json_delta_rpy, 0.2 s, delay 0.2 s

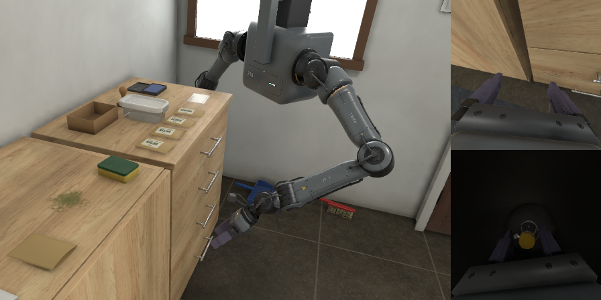R 50 -596 236, -22 -21 -95, -69 73 0, 51. L 445 278 511, 66 -33 -67, -64 -71 -29, 94. Base. Camera 1011 1025 1356, -53 -70 -48, -82 57 8

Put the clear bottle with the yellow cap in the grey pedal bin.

{"right": {"position": {"x": -0.5, "y": -0.1, "z": 43.4}, "rotation": {"roll": -0.2, "pitch": 0.0, "yaw": 0.1}, "grip": 0.97}}
